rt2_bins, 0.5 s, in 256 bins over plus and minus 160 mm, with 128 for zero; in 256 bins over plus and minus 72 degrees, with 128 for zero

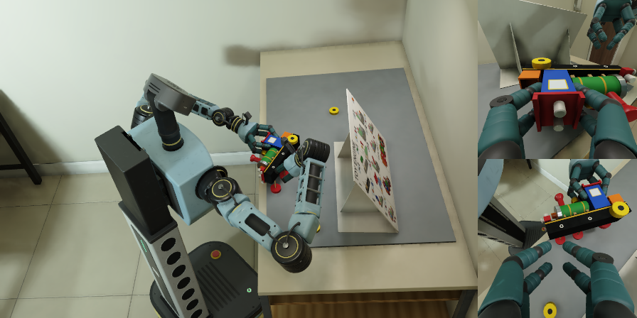R 317 -220 957, -4 58 -81, 100 7 0, 15, tips 19 -16 131, 19 16 131, -19 16 131, -19 -16 131. L 402 -35 886, 26 -95 -19, -96 -27 3, 38, tips 19 27 131, 19 -27 130, -19 -27 131, -19 27 131. Base. Camera -373 -1099 2213, 35 59 -72, 78 -61 -13

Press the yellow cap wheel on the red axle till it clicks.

0 128 128 128 128 128 128 219 128 128 128 128 128 128 128 128 128 128 128 128 128 128 123 128 128 128 203 128 128 128 128 128 128 128 128 128 128 128 128 128 128 128
